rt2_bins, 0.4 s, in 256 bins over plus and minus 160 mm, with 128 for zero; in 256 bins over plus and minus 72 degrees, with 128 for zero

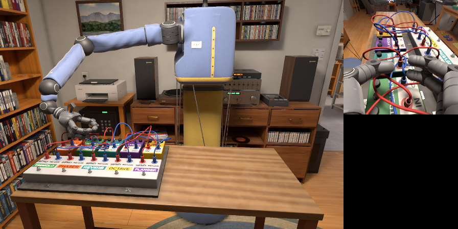R 676 -545 134, 12 90 -42, 99 -13 0, 22, tips 0 -23 159, 15 22 160, -15 22 160. Base. Camera 1542 -36 537, -94 -13 -33, -13 99 -1

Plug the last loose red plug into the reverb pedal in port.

0 128 127 157 124 128 128 188 128 121 128 128 135 128 128 135 128 128 128 128
